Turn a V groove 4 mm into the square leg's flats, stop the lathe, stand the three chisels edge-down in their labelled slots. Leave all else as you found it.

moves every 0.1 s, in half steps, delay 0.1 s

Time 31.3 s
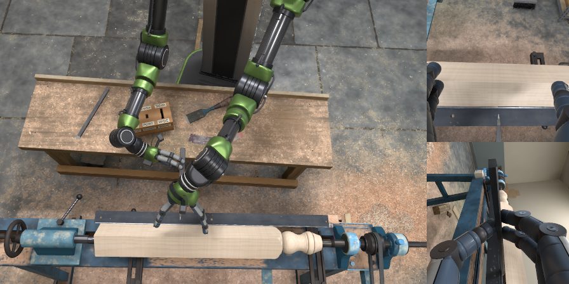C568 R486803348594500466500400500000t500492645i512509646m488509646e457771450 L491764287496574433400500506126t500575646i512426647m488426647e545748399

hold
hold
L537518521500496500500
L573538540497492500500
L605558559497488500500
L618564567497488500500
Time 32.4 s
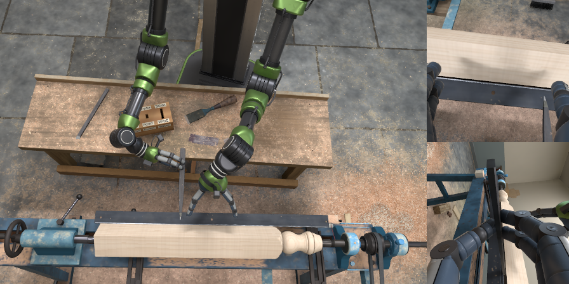C568 R486803348594500466500400500000t500492645i512509646m488509646e457771450 L520780303503572431400500495126t500575646i512426647m488426647e562771421

L622568568499486499500
L621566567499486499500
L621566567497486500500
L619566568496486498500
L620568570496486498500
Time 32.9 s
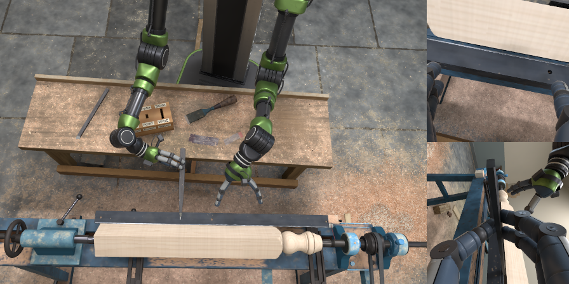C568 R486803348594500466500400500000t500492645i512509646m488509646e457771449 L543793316510571431401500487126t500575646i512426647m488426647e572781439

L619566568496486498500
L621568567496486498500
L621566567497486500500
L621568567499486499500
L622564563497486500500
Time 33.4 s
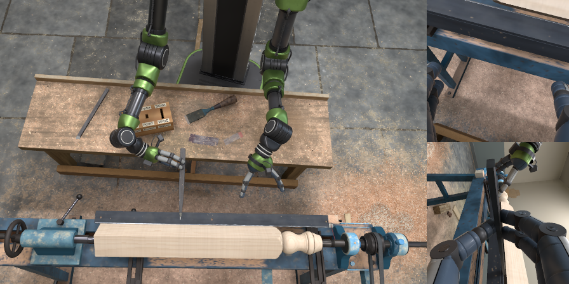C568 R486803348594500466500400500000t500492645i512509646m488509646e457771449 L566806328516569430402500478126t500575646i512426647m488426647e577784458

L624564556497486497500
L626560543496486498500
L630556532496486498500
L631552518496488498500
L636550506497488497500
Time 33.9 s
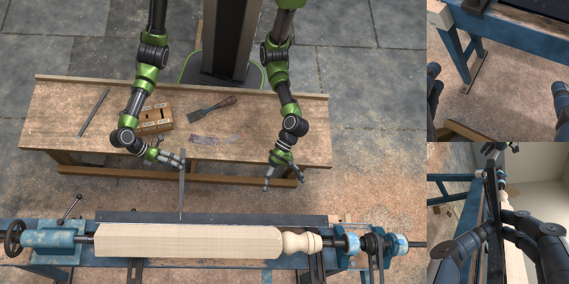C568 R486803348594500466500400500000t500492645i512509646m488509646e457771449 L590818337522568430405500470126t500575646i512426647m488426647e577785466

L638546493497488497500
L643542483499486499500
L643540478497486500500
L646540475497486500500
L645540474496486498500
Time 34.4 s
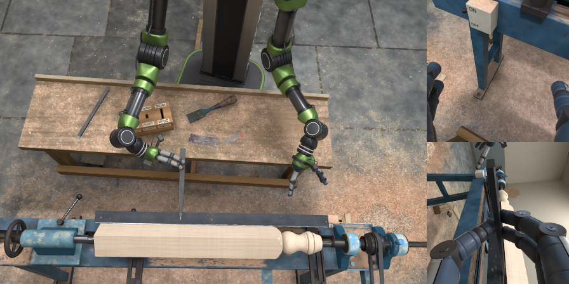C568 R486803348594500466501400500000t500492645i512509646m488509646e457771449 L620828335529566431408500462126t500575646i512426647m488426647e582784457

L645538474496486498500
L645538474497488497500
L645538474499488499500
L645538474499488499500
L636536476497488500500
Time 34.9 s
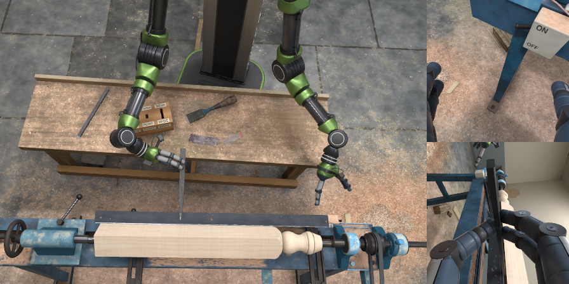C568 R486803348594500466501400500000t500492645i512509646m488509646e457771449 L648836329535565432411500454126t500575646i512426647m488426647e594780443

L602524485499490499500
L558512494
hold
L506498500
hold
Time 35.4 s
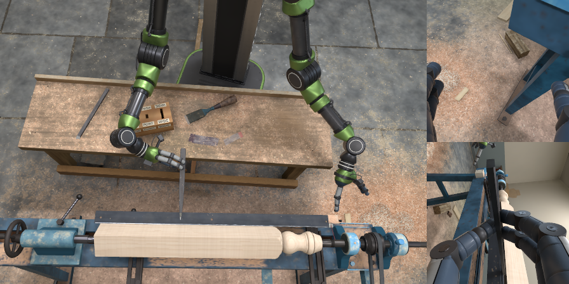C568 R486803348594500466501400500000t500492645i512509646m488509646e457771449 L661839327538564433413500451126t500575646i512426647m488426647e603776436

hold
L500498484
L496498469
Ri500477486m500477486 L497498454
L495500449
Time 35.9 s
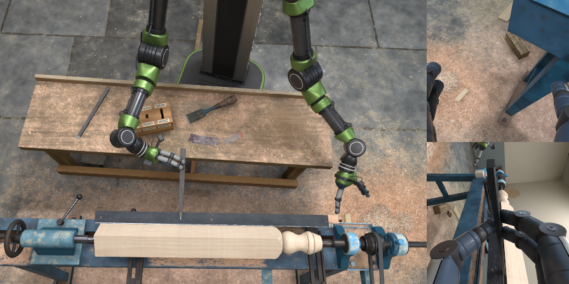C568 R486803348594500466501400500000t500492645i512508645m488508646e457771449 L661839322538564434413500451126t500575646i512426647m488426647e604774433

L495500446
L496498450
L497490463
L497480481
L498474494
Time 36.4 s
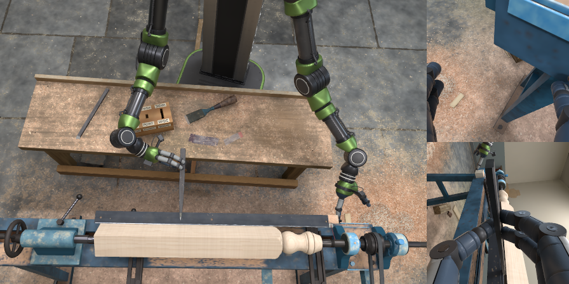C568 R486803348594500466501400500000t500492645i512508645m488508645e457771449 L660839315538564434413500450126t500575646i512426647m488426647e607769425

L499468499
L499470501
L499468501
Ri500478487m500478487 Lt500501499
L498484504
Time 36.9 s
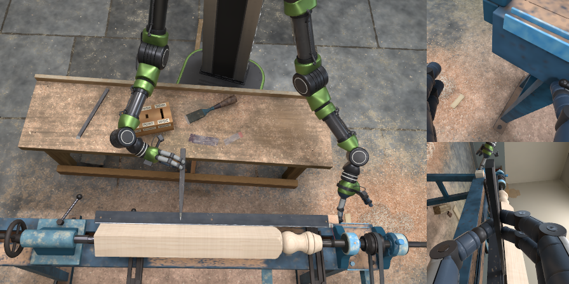C568 R486803348594500466501400500000t500492645i512508645m488508645e457771449 L660834314538564434413500451126t500574646i512426647m488426647e606771427

L499492520
L501496537
L501494550
L501490552
L500476545
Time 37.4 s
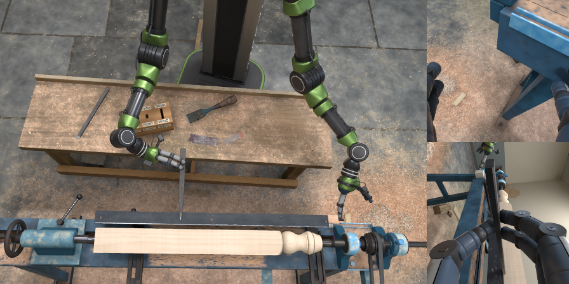C568 R486803348594500466501400500000t500492645i512508645m488508645e457771449 L660832321538564434413500451126t500575645i512426647m488426647e604774432

L499460535
L500444524
L499436514
L499448508
hold
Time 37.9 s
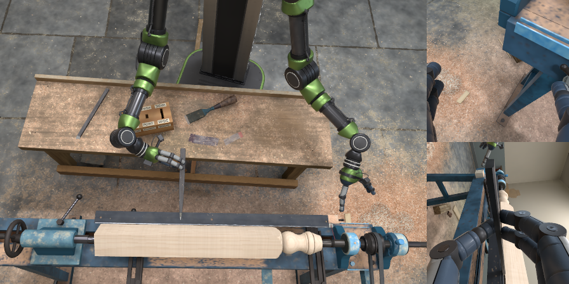C568 R486803348594500466501400500000t500492645i512508645m488508645e457771449 L660823325538564434413500450126t500575645i512426647m488426647e601777438

hold
hold
hold
hold
hold
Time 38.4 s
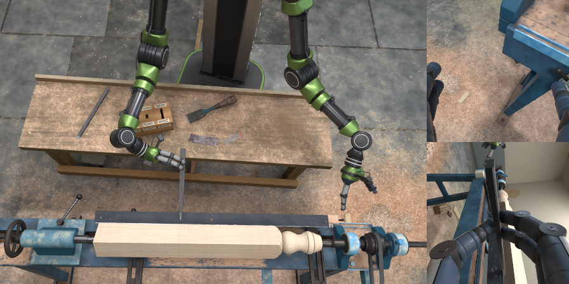C568 R486803348594500466501400500000t500492645i512508645m488508645e457771449 L660822325538564434413500450126t500575645i512426647m488426647e600777438

L499496501
hold
L497494500
hold
hold
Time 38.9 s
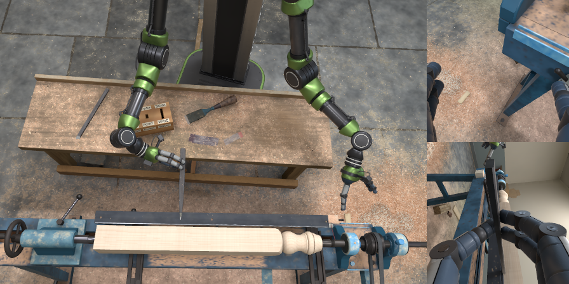C568 R486803348594500466501400500000t500492645i512508645m488508645e457771449 L660822325538564434413500450126t500575645i512426647m488426647e600777438

hold
hold
L500498503
Rt500523487i500478488
R500498500
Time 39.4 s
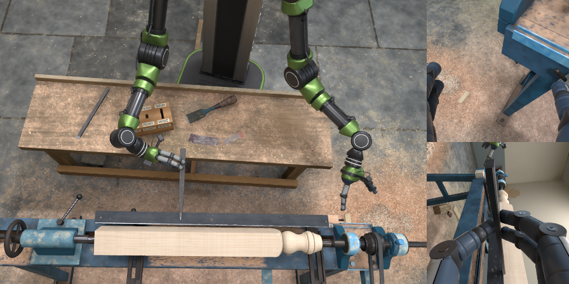C568 R486803348594500466501400500000t500492645i512508645m488508645e457771449 L660822325538564434413500450126t500575645i512426647m488426647e600777438

R499498496
R498498491
R496498490
R496498490
R496498490
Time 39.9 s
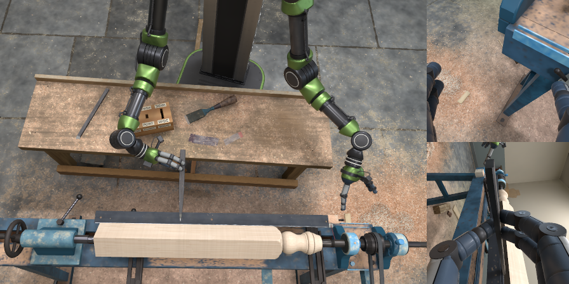C568 R486803346594500466501400500000t500492645i512508645m488508645e456770448 L660822325538564434413500450126t500575645i512426647m488426647e600777438

R498498489
R499498490
R498496491
hold
R499498499
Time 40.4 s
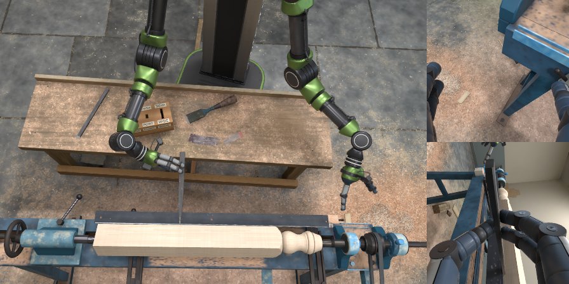C568 R486803344594500466501400500000t500492645i512508645m488508645e456768445 L660822325538564434413500450126t500575645i512426647m488426647e600777438

hold
R500498500
hold
hold
hold
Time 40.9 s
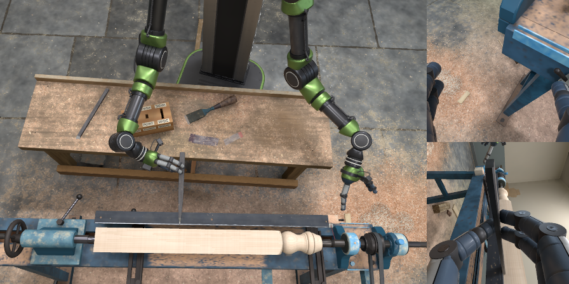C568 R486803344594500466501400500000t500492645i512508645m488508645e456768445 L660822325538564434413500450126t500575645i512426647m488426647e600777438

R499498501
hold
R499498499
hold
hold
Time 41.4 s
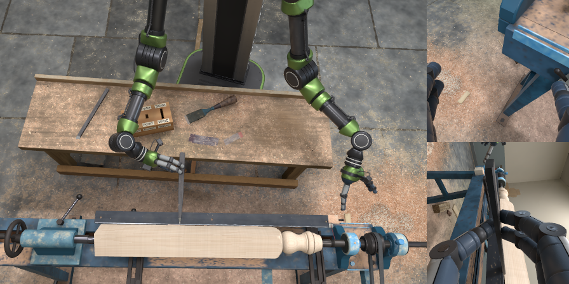C568 R486803344594500466501400500000t500492645i512508645m488508645e456768444 L660822325538564434413500450126t500575645i512426647m488426647e600777438

hold
hold
hold
Rt500524487i500479489
R499498501
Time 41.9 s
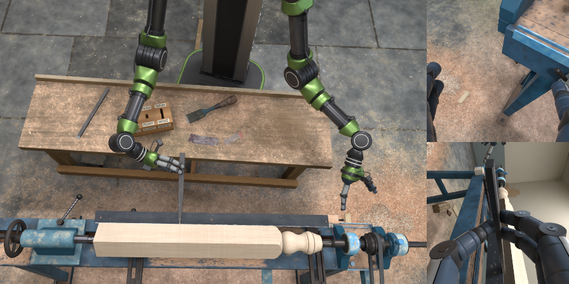C568 R486803343594500466501400500000t500492645i512508645m488508645e456768444 L660822325538564434413500450126t500575645i512426647m488426647e600777438

R500498500
hold
hold
hold
R497498500
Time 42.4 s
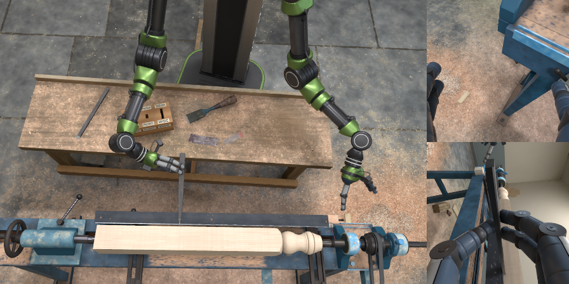C568 R486803343594500466501400500000t500492645i512509645m488508645e456768444 L660822325538564434413500450126t500575645i512426647m488426647e600777438

hold
R499498499
hold
hold
hold
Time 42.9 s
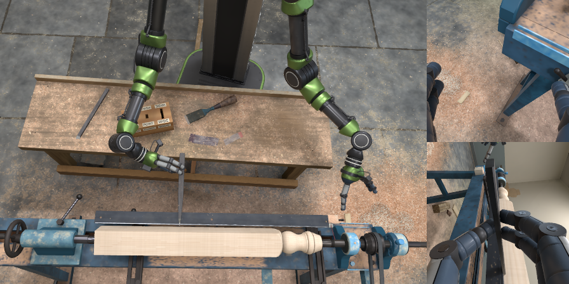C568 R486803343594500466501400500000t500492645i512509645m488508645e456767444 L660822325538564434413500450126t500575645i512426647m488426647e600777438

R499496499
hold
hold
R499498499
hold
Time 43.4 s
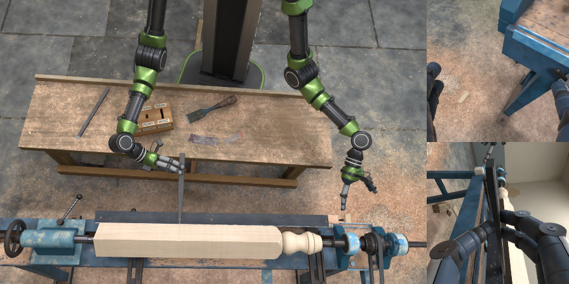C568 R486803343594500466501400500000t500492645i512509645m488508645e456767444 L660822325538564434413500450126t500575645i512426647m488426647e600777438

R500498497
hold
hold
hold
hold
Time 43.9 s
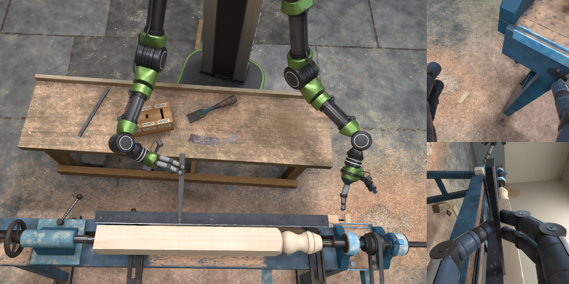C568 R486803343594500466501400500000t500492645i512509645m488508645e456767443 L660822325538564434413500450126t500575645i512426647m488426647e600777438

hold
hold
hold
hold
R497498497
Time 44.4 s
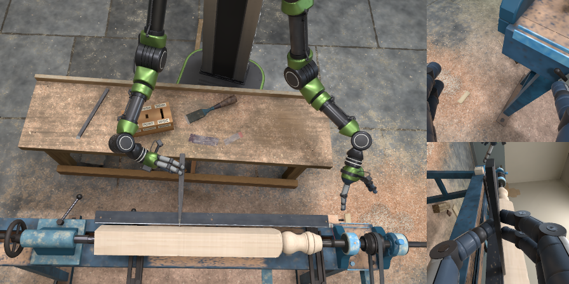C568 R486803343594500466501400500000t500492645i512509645m488508645e456767443 L660822325538564434413500450126t500575645i512426647m488426647e600777438

hold
hold
hold
R500496497
hold
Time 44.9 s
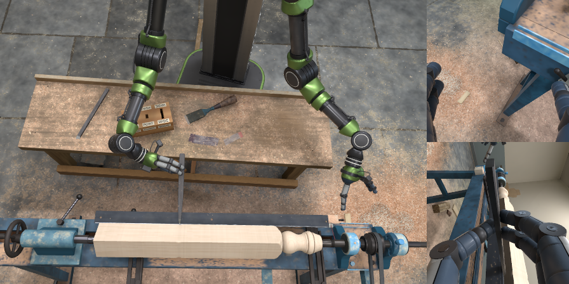C568 R486803343594500466501400500000t500492645i512509645m488508645e455767443 L660822325538564434413500450126t500575645i512426647m488426647e600777438

R500496497
R499498496
hold
hold
hold
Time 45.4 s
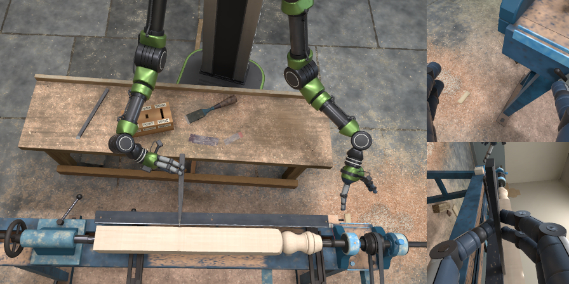C568 R486803342594500466501400500000t500492645i512509645m488508645e455767443 L660822325538564433413500450126t500575645i512426647m488426647e600777438

R499498496
hold
hold
hold
R500498494
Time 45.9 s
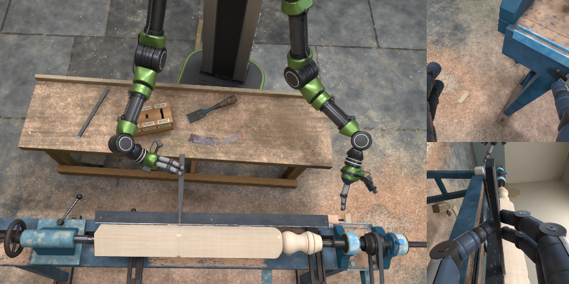C568 R486803342594500466501400500000t500492645i512509645m488508645e455766442 L660822325538564434413500450126t500575645i512426647m488426647e600777438

hold
hold
hold
hold
R499496496
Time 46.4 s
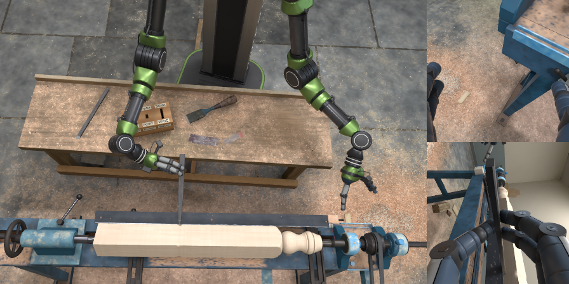C568 R486803342594500466501400500000t500492645i512509645m488508645e455766442 L660822325538564433413500450126t500575645i512426647m488426647e600777438

hold
R499496496
hold
R499498496
hold
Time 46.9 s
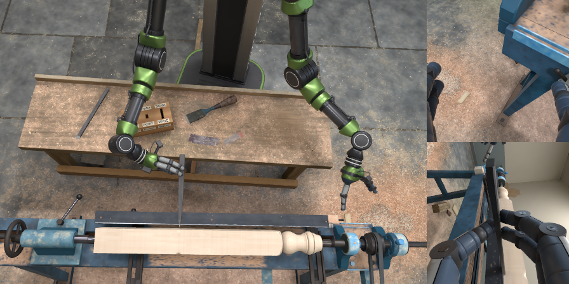C568 R486803342594500466501400500000t500492645i512509645m488508645e455766442 L660822325538564434413500450126t500575645i512426647m488426647e600777438

R499498496
L499498501
R500498494
hold
hold
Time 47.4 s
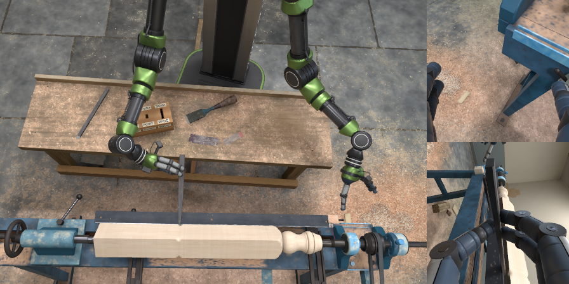C568 R486803342594500466501400500000t500492645i512509645m488508645e455766442 L660822325538564433413500450126t500575645i512426647m488426647e600777438

hold
R498496494
hold
hold
hold
